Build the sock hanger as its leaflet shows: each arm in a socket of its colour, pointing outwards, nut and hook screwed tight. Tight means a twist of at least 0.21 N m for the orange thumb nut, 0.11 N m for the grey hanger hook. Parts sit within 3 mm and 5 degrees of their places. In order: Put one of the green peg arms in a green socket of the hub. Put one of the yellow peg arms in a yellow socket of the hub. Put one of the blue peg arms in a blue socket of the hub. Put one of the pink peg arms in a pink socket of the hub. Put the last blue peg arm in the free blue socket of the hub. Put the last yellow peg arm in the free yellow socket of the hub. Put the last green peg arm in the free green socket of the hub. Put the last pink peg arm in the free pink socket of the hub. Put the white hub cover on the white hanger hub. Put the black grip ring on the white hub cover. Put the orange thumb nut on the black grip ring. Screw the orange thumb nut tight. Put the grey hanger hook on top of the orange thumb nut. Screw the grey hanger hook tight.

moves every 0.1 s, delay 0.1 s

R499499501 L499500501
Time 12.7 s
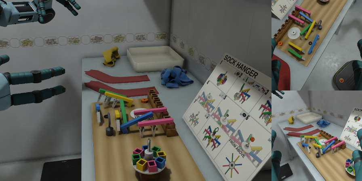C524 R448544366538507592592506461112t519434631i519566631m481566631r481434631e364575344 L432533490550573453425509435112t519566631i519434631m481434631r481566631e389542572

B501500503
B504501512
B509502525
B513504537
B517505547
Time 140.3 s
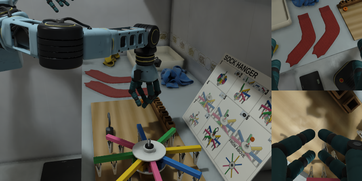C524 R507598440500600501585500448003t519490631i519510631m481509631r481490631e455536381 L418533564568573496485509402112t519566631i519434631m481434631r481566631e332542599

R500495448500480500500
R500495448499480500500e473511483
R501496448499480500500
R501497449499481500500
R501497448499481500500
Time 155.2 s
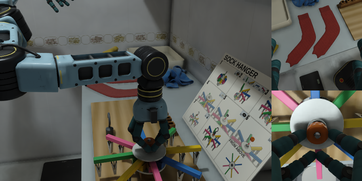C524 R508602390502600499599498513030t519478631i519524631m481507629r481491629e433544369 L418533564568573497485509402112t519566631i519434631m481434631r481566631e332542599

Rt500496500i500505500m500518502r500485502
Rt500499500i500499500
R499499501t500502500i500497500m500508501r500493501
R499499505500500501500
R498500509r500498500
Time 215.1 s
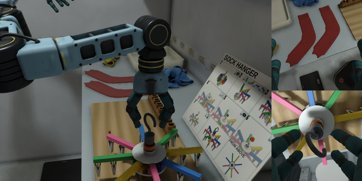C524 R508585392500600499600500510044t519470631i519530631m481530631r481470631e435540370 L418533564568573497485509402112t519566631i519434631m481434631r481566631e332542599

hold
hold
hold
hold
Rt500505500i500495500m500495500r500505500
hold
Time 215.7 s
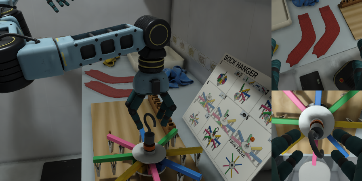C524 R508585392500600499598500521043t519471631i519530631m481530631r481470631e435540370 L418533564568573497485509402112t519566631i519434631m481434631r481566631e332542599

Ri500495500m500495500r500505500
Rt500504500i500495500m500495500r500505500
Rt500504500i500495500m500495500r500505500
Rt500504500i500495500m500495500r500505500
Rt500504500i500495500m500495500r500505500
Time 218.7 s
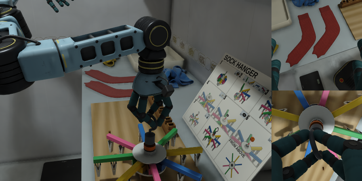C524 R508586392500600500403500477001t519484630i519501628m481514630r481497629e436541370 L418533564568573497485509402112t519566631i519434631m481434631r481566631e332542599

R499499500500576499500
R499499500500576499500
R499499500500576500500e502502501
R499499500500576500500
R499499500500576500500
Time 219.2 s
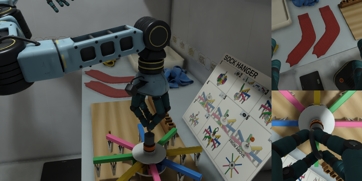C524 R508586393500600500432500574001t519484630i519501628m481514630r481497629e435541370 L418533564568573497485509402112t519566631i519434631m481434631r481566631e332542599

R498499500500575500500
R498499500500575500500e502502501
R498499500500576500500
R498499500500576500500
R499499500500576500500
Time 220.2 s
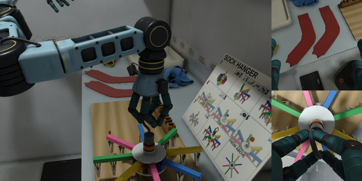C524 R508586392500600499583500556001t519484630i519501628m481514630r481497629e436542370 L418533564568573497485509402112t519566631i519434631m481434631r481566631e332542599

Rt500508497i500490494m500484493r500511494
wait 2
Rt500504499i500495497m500492497r500506497
Rt499500500i500499500m500501500r500501500
Rt500498500i500502500m500502500r500498500
R499499500t500496500i500504500m500504500r500496500
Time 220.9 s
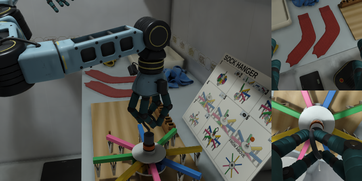C524 R508586392500600500583500555003t519483630i519503629m481516631r481496629e435542370 L418533564568573497485509402112t519566631i519434631m481434631r481566631e332542599

R499499500t500489500i500518500m500510500r500482500
Rt500483501i500526501m500516500r500475501
Rt500490501i500522502m500512500
Rt500497501r500487501
Ri500506501m500502500
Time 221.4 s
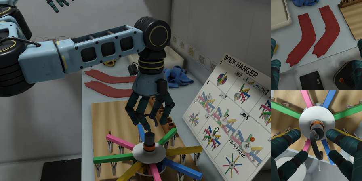C524 R508586392500600500583500555042t519468631i519526631m481530631r481473630e436542370 L418533564568573497485509402112t519566631i519434631m481434631r481566631e332542599

Rt500501500
R499499500500487500500
R499499500500465500500i500501500
R499499500500445500500e500500500
R499499500500433500500
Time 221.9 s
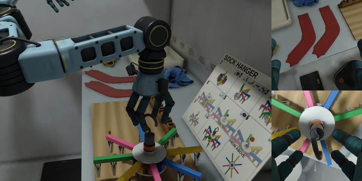C524 R508586392500600500570500572044t519470631i519530631m481531631r481470631e436542370 L418533564568573497485509402112t519566631i519434631m481434631r481566631e332542599

R499499500500428500500
R499499500500426500500e500500500
R499499500500426500500
R498499500500426500500
R498499500500426500500e500499500
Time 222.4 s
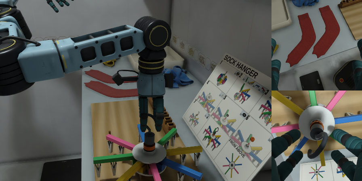C524 R508585392500600500478500597044t519470631i519530631m481531631r481470631e435541370 L418533564568573497485509402112t519566631i519434631m481434631r481566631e332542599

R498499500500425500500
R499498500500425500500e502501501
R499499500499425500500
R499499500499426500500
R498500500500426500500e500500500
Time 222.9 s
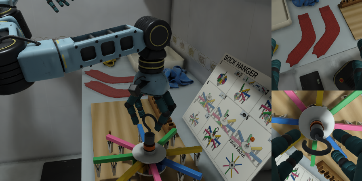C524 R508585392500600500408500540044t519470631i519530631m481531631r481470631e436541370 L418533564568573497485509402112t519566631i519434631m481434631r481566631e332542599

R498499500500426500500
R499499500500425500500
R499499500500438500500
R499499500500460500500
hold
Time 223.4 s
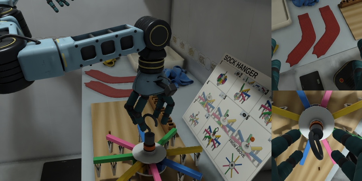C524 R508585392500600499421499438044t519470631i519530631m481531631r481470631e436540370 L418533564568573497485509402112t519566631i519434631m481434631r481566631e332542599

hold
hold
hold
hold
Rt500505500i500495500m500495500r500505500
hold
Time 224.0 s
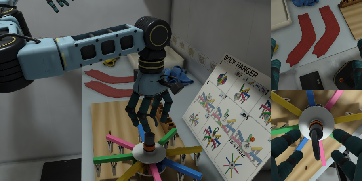C524 R508585392500600500428500431043t519470631i519530631m481530631r481470631e435540370 L418533564568573497485509402112t519566631i519434631m481434631r481566631e332542599

Rt500505500i500495500r500505500
Rt500505500i500495500m500495500r500505500
Rt500505500i500495500m500495500r500505500
Rt500505500i500495500r500505500
Rt500505500i500495500m500496500r500505500
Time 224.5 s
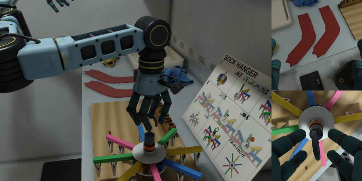C524 R508585392500600500428500431028t519478631i519523631m481523631r481477631e435540370 L418533564568573497485509402112t519566631i519434631m481434631r481566631e332542599

Rt500505500i500495500m500496500r500505500
Rt500505500i500495500m500496500r500505500
Rt500505500i500495500m500496500r500505500
Rt500505500i500495500m500496500r500505500
Rt500505500i500495500m500496500r500505500
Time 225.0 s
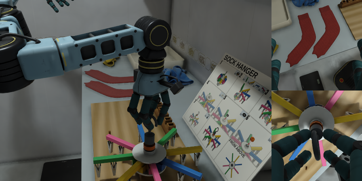C524 R508585392500600500428500431013t519486631i519515631m481517631r481485631e435540370 L418533564568573497485509402112t519566631i519434631m481434631r481566631e332542599

Rt500505500i500495500m500496500r500505500
Rt500505500i500495500m500496500r500505500
Rt500499500i500495500m500501500r500505500
Rt500499500i500497500m500501500r500505500
Ri500500499r500505500
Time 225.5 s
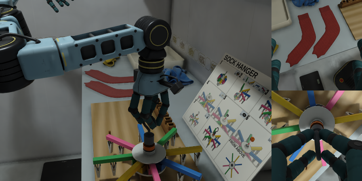C524 R508585392500600500428500431005t519488632i519510632m481515631r481492631e435540370 L418533564568573497485509402112t519566631i519434631m481434631r481566631e332542599

Rt500506498i500495498m500494498r500504498
R499499500500503500500t500512495i500484493m500484494r500513493e501504501
R499499500500522500500t500517492i500476487m500476489r500521487e499504500
R499499500501545499500t500517491i500474485m500476488r500522486
R498499500501562499500r500521487
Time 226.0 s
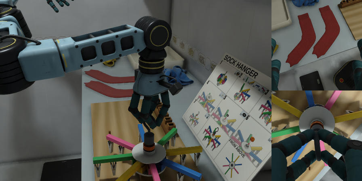C524 R508585392500600500416500446001t519491631i519508631m481512630r481495630e436541370 L418533564568573497485509402112t519566631i519434631m481434631r481566631e332542599

R498499501501570500500t500516492e499503500
R499499501500573500500
R499499501500574500500
R499499500500575500500
R499499500500575500500e502501501
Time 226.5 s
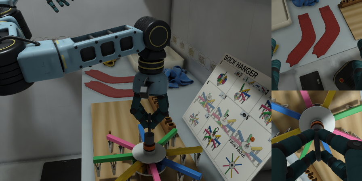C524 R508586392500600500409500542001t519491630i519508631m481512630r481495630e435541370 L418533564568573497485509402112t519566631i519434631m481434631r481566631e332542599

R499499500501575500500
R499499500501574500500
R499499500500574500500e502502501
R499499500500574500500
R499499501500575500500
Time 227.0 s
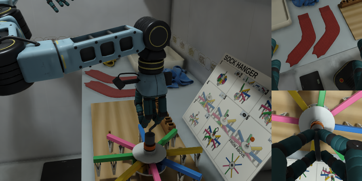C524 R508586392500600500489500599001t519491630i519508631m481512630r481495630e435542370 L418533564568573497485509402112t519566631i519434631m481434631r481566631e332542599

R499499500501575500500
R498499500501575500500e499503500
R498499500500571500500
R499499500500551500500
R499499500500529500500
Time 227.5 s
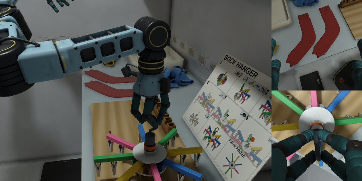C524 R508586392500600500572500569001t519491630i519508631m481512630r481495630e435542370 L418533564568573497485509402112t519566631i519434631m481434631r481566631e332542599

hold
Rt500513494i500478488m500481491r500516491
Rt500511495i500482490m500485493r500513493
hold
hold
Rt500510496i500484492m500487494r500511494
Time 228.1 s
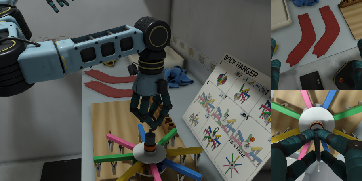C524 R508586392500600500583500556003t519490631i519509631m481513630r481494630e435542370 L418533564568573497485509402112t519566631i519434631m481434631r481566631e332542599

Rt500504498i500493497m500494498r500505498
Rt500499500i500501500m500501500r500499500
Rt500497500i500503500m500503500r500497500
Rt500496500i500505500m500505500r500496500
Rt500486500i500516500m500515500r500482500
Rt500481500i500520500m500518500r500478500
Rt500485500i500516500m500512500r500481500
Rm500506500
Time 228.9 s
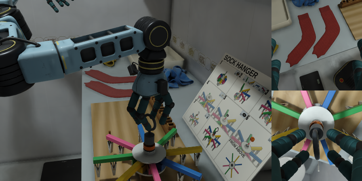C524 R508586392500600500583500556039t519472631i519527631m481529631r481474631e435542370 L418533564568573497485509402112t519566631i519434631m481434631r481566631e332542599

Rr500496500
R499499500500499500500
R499499500500481500500
R499499500500458500500
R498499500500439500500e500500500
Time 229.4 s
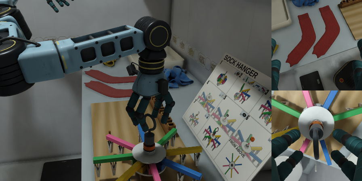C524 R508586392500600501572500570045t519469631i519531631m481530631r481470631e436541370 L418533564568573497485509402112t519566631i519434631m481434631r481566631e332542599

R498499500500430499500
R498499500500427499500
R499499500500425499500e500500500
R499499500500425500500
R499499500499424500500
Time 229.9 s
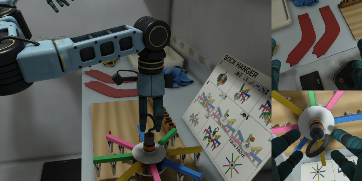C524 R508585392500600501480499598045t519469631i519531631m481530631r481470631e435541370 L418533564568573497485509402112t519566631i519434631m481434631r481566631e332542599

R499499500499425500500e502500501
R499499501500424499500
R499499501500425499500
R498499500500425499500e500501500
R498499500500425499500
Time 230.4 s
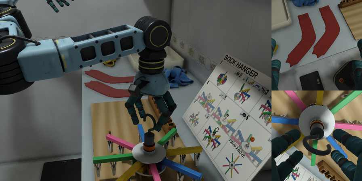C524 R508585392500600501405500531045t519469631i519531631m481530631r481470631e435541370 L418533564568573497485509402112t519566631i519434631m481434631r481566631e332542599

R499499500500424499500
R499499500500424500500e502500501
R499499500500424500500
R499499500500425499500
R498499500500425499500e500500500
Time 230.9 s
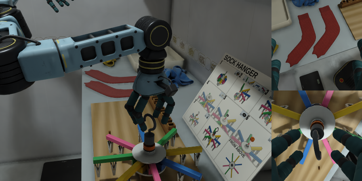C524 R508585392500600501426500433045t519469631i519531631m481530631r481470631e436541370 L418533564568573497485509402112t519566631i519434631m481434631r481566631e332542599

R498499500500425499500
R499499500500424499500
R499499500500424499500e500500500
R499499500500424499500
R499499500500425500500
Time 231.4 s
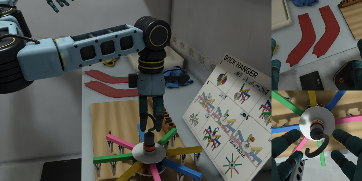C524 R508585392500600501522501402045t519469631i519531631m481530631r481470631e435541370 L418533564568573497485509402112t519566631i519434631m481434631r481566631e332542599

R499500500500425500500e499501500
R499500500500425500500
R499499500500424499500
R498499500500424499500e500500500
R498499500500426499500
